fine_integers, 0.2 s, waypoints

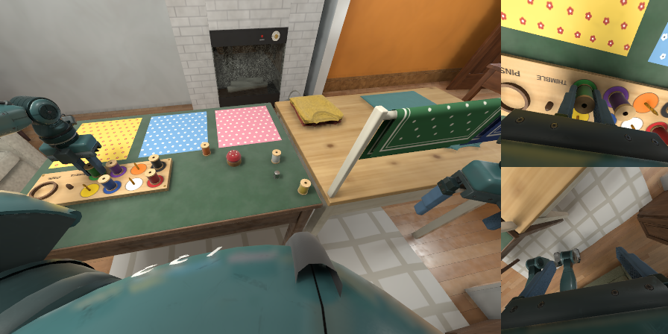R 369 -326 917, 0 0 -100, 0 -100 0, 110. L 336 589 813, 0 0 -100, 42 -91 0, 29. Base. Head 15 48. Camera 105 20 1241, 65 17 -74, 26 -97 0
36888,-32650,91664,-31408,-12,0,11000,33568,58852,81290,30651,6769,-58,2868,0,0,0,2611,8385

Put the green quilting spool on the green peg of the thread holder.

36897,-32635,91670,-31411,-12,3,11000,33570,58854,81090,30640,6764,-74,4968,-2,2,0,2615,8384
